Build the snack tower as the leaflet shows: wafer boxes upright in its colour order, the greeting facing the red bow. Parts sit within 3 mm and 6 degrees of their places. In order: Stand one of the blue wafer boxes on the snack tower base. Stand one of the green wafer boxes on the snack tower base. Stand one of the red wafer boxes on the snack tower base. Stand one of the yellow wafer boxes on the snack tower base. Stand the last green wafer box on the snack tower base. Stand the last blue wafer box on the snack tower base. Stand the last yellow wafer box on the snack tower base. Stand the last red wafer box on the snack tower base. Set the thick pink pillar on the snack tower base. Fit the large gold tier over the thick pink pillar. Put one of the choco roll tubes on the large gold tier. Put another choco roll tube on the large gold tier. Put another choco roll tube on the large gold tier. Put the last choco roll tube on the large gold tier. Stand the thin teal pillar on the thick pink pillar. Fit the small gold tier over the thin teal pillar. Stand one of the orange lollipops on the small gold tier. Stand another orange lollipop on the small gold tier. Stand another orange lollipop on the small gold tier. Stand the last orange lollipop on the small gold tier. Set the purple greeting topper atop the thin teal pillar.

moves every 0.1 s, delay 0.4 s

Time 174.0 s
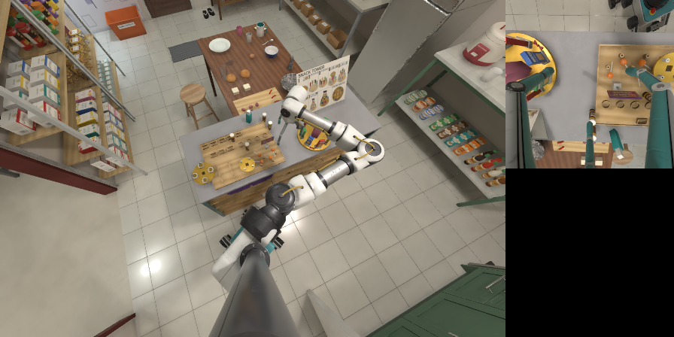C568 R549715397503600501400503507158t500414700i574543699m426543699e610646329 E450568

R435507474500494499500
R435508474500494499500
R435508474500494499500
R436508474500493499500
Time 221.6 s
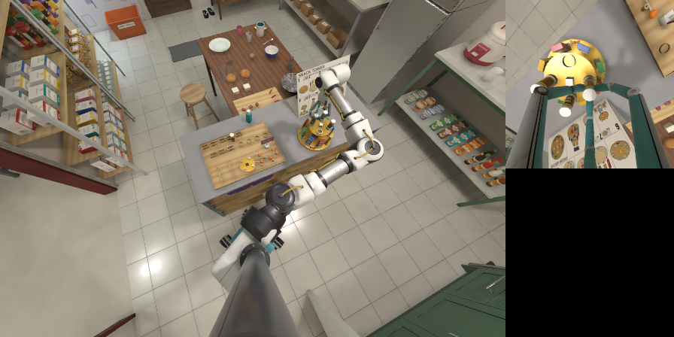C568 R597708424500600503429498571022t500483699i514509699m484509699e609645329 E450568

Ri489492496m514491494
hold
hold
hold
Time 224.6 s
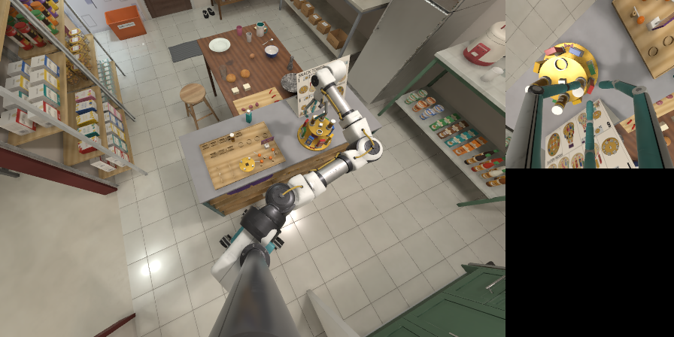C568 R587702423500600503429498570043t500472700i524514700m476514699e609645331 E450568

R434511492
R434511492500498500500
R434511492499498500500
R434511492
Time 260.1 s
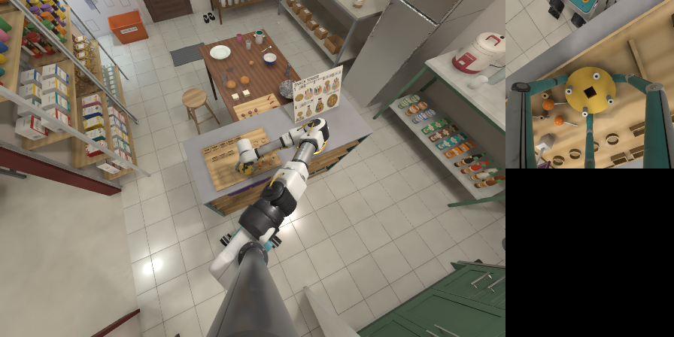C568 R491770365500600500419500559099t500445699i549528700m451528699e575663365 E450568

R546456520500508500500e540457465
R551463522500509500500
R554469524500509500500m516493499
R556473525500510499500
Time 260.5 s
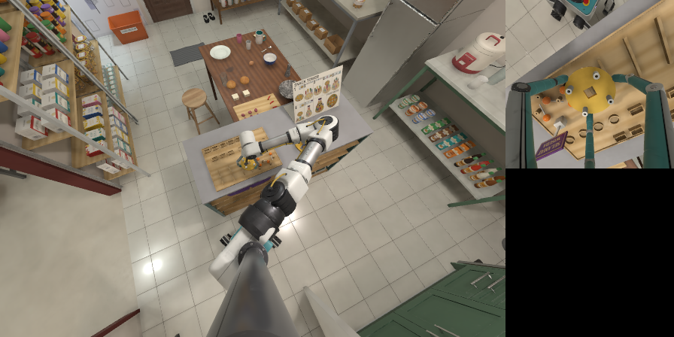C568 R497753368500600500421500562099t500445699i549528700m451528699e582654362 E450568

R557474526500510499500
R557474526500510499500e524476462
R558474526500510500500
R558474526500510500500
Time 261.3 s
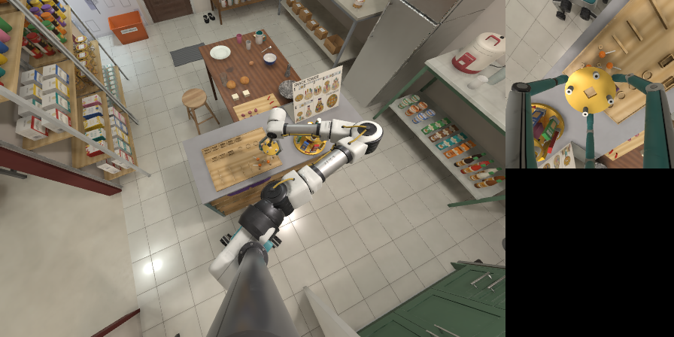C568 R533734386500600500436500577099t500445699i549528700m451529699e603631337 E450568

R557475526500509500500e506498486
R557475526500509500500e504499491
R557474526500510499500e503499493
R556474526501510499500
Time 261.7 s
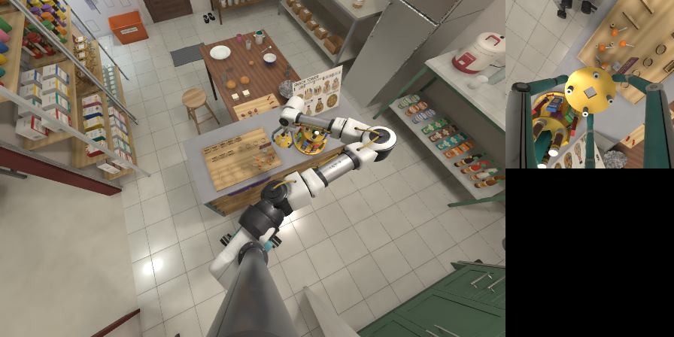C568 R552726395500600500446500584099t500445699i549528700m451529699e607625327 E450568

R556475526501510499500
R557475526500510499500
R558477526500510499500
R557480526500510499500
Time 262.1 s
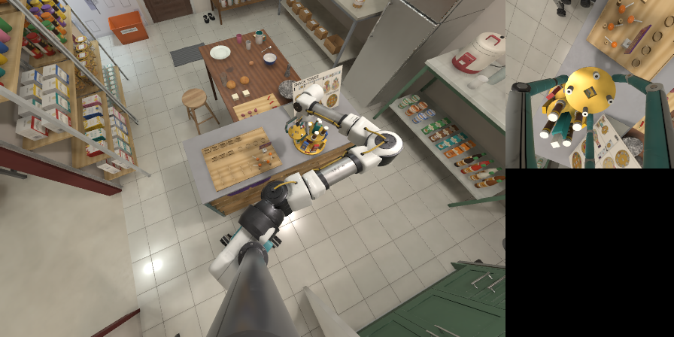C568 R571717404499600499456500590099t500445699i549528700m451529699e609624322 E450568

R556491525500510499500
R551502524501509499500
R537514517501506499500
R521520509501504499500
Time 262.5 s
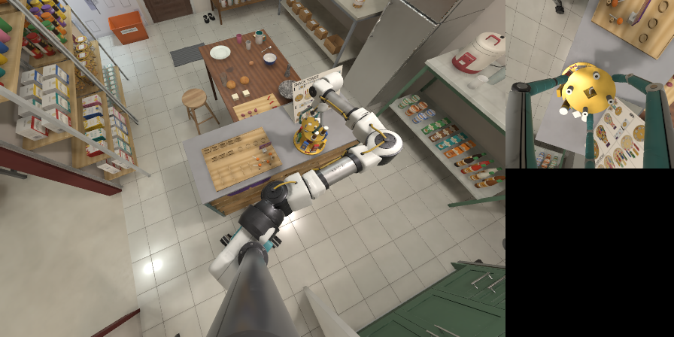C568 R591710414500600499466500594099t500445699i549528700m451529699e608624322 E450568

R507516503
R501508499
hold
R499499498i484493499m516492499
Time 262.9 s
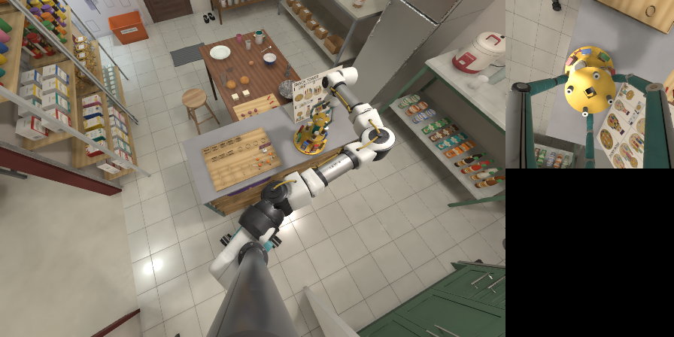C568 R607711421500600500475500597099t500445699i549528700m451529699e606626327 E450568

hold
hold
hold
hold
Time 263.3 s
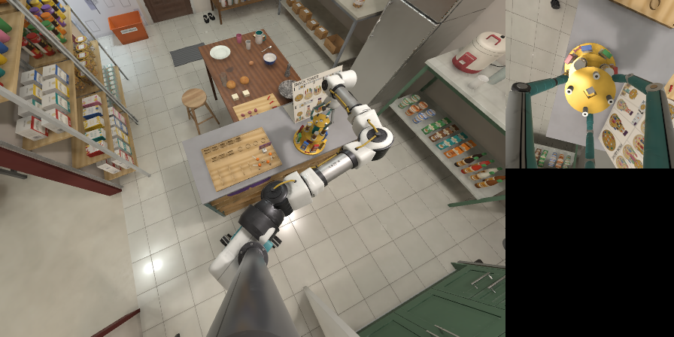C568 R608715421500600500477500597099t500445699i549528700m451529699e606627328 E450568

R498498499
R497499499
hold
R498499499
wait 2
R500500499500499501500
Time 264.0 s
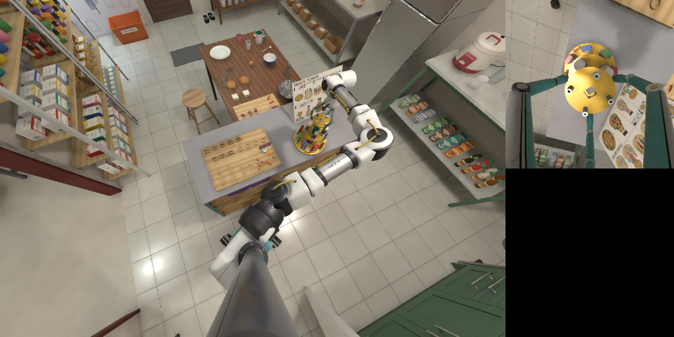C568 R607715422500600500477500597099t500446699i549529700m451529699e606627328 E450568

R500502498
R500503498500499501500
R499504498
R499504499
R498505499
R499508499
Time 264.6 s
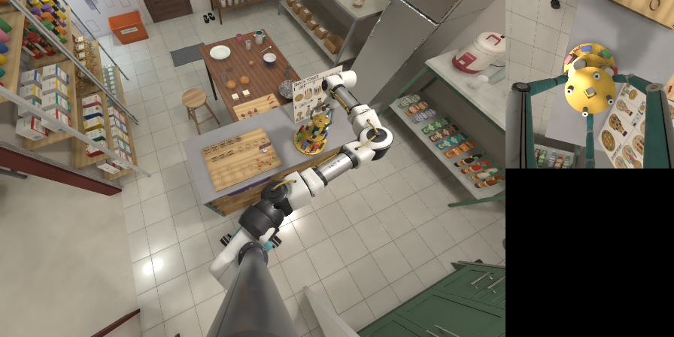C568 R608715422500600500476500597099t500446699i549529700m451529699e606628329 E450568

R499512498
R499515498i484491499m516493499
R499515498
R499510498
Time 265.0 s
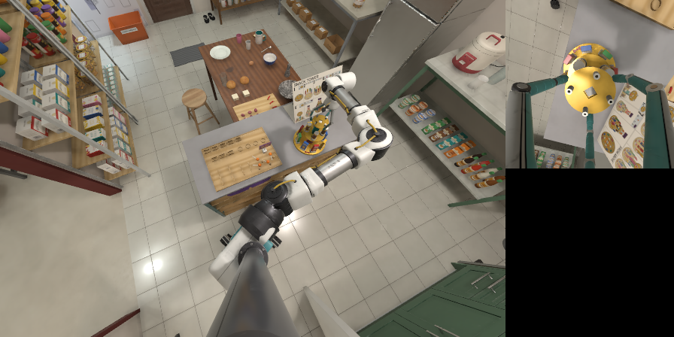C568 R608717422499600500475500597099t500446699i549529700m451529699e606628329 E450568

R499505499
hold
hold
Rt500507500i488494500m512494500
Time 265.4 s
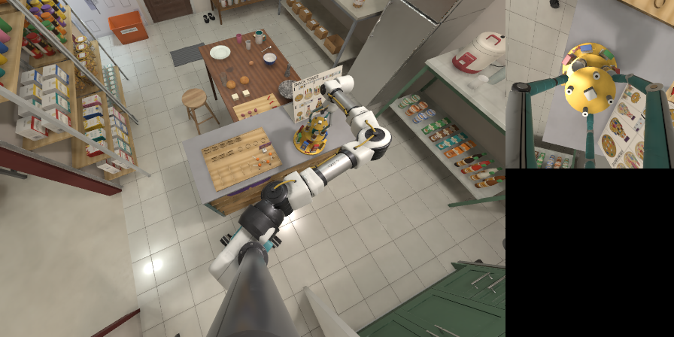C568 R608722421499600500476500597099t500446699i549528700m451529699e606629329 E450568

Rt500502500i496498500m504498500
Rt500499500i501500500m499500500
Rt500499500i501501500m499501500
Rt500498500i501501500m498501500
Rt500498500i501501500m498501500
Rt500494500i504503500m495502500
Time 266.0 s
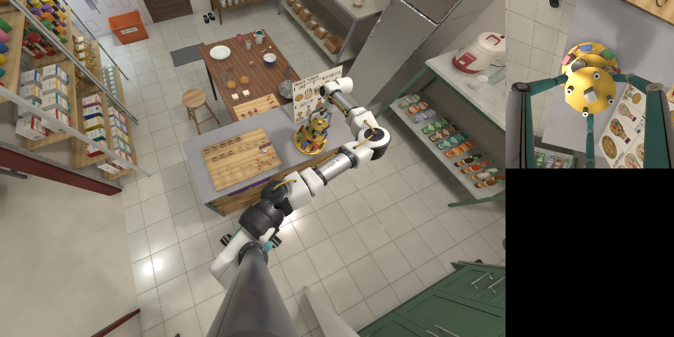C568 R608723422499600500476500597100t500445699i550528700m451530699e606629330 E450568

Rt500493500i505503500
hold
hold
hold
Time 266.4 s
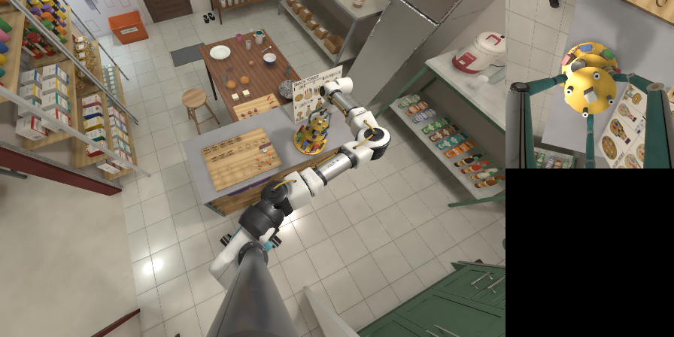C568 R608724422499600500476500597105t500442699i551530700m448531699e606629330 E450568

hold
R499489498
R499478498
R499465498
R499458499e499500501
R499459499
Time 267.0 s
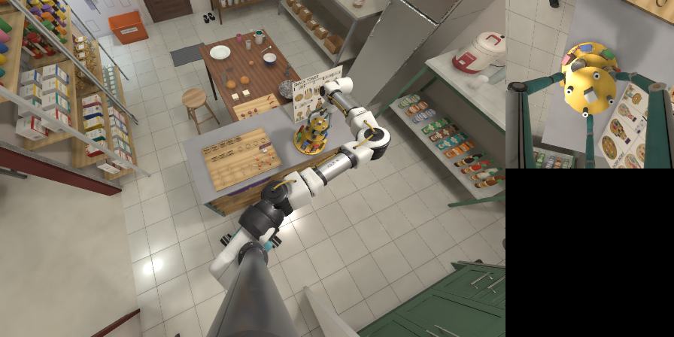C568 R608723422499600500476500597115t500436699i556532700m445532699e606629330 E450568

R499467499
R499479499
hold
hold
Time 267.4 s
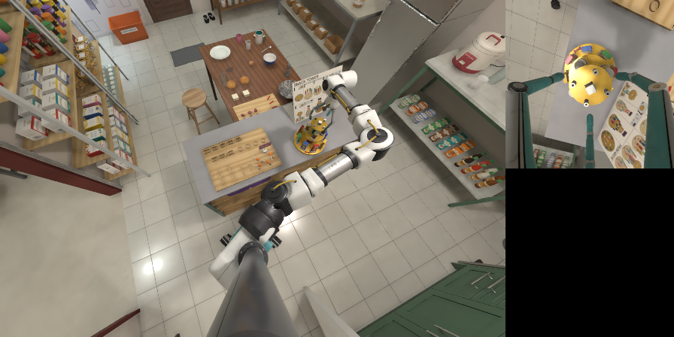C568 R608713422499600500475500597115t500436699i556532700m445532699e606627328 E450568

hold
hold
B499499497
B495495487
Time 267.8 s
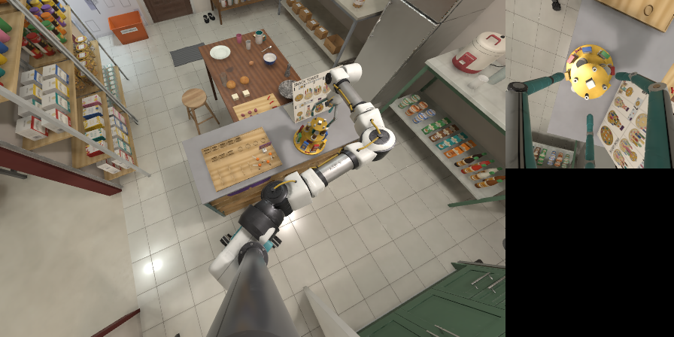C568 R608706421499600500476500597115t500436699i556532700m445532699e606626327 E450568

B489489472
B483482458
B478477446
B473474436
B470473429
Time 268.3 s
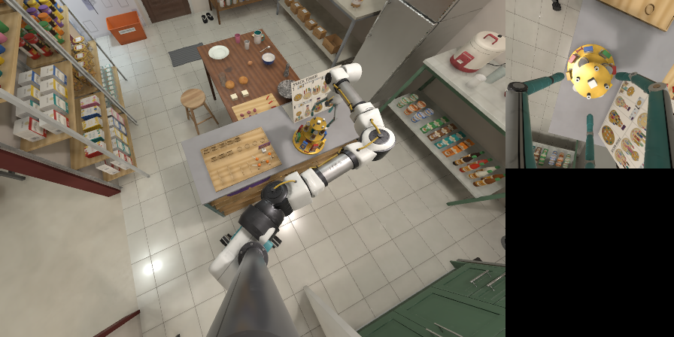C568 R608706422500600500475500597115t500436699i556532700m445532699e608626328 E450568

B469472426
B469472426
B470474429
B473476435
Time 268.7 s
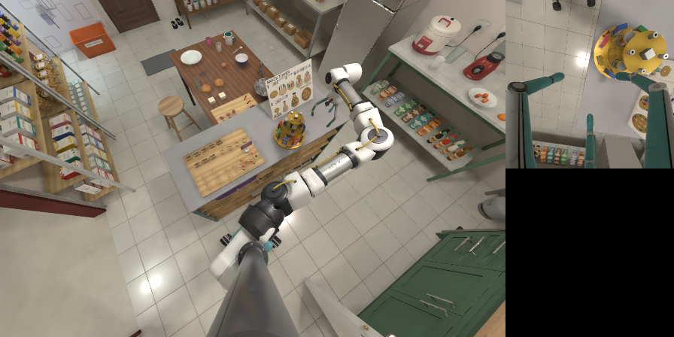C568 R609706423499600500476500597115t500436699i556532700m445532699e608627329 E450568

B478479445
B483483457
B488489471
B494495486
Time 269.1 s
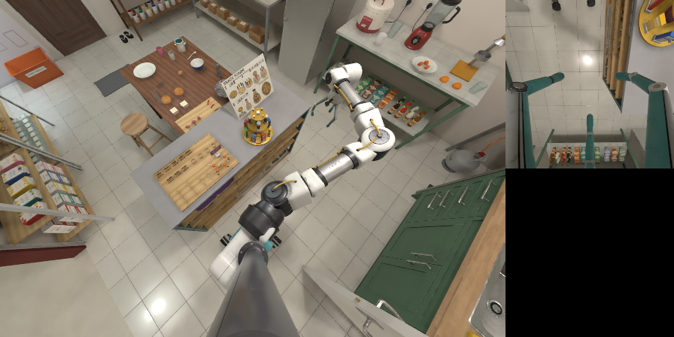C568 R607706421499600500476500597115t500436699i556532700m445532699e605626327 E450568

hold
hold
hold
hold
